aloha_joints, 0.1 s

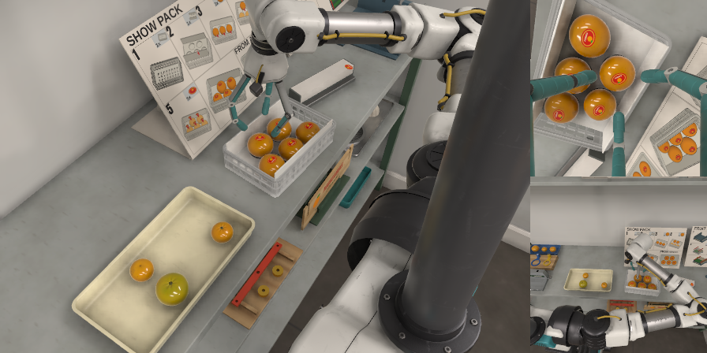R joints 79 77 -62 133 91 -100 60, 466 -350 944, 8 -3 -100, 99 -8 9, 60, tips 0 -37 200, 32 18 200, -31 18 200. Torso joints 285. Base. Camera 15 230 1628, 39 -52 -76, -79 -61 1
[1.384, 1.336, -1.082, 2.320, 1.583, -1.751, 1.047, 0.34, 0.000, -0.037, 0.200, 0.032, 0.018, 0.200, -0.031, 0.018, 0.200, 0.285, 0.000, 0.000, 0.000]

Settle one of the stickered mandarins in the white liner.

[1.322, 1.367, -1.111, 2.340, 1.516, -1.665, 1.054, 0.34, 0.000, -0.036, 0.200, 0.031, 0.018, 0.200, -0.032, 0.019, 0.200, 0.285, 0.000, 0.000, 0.000]
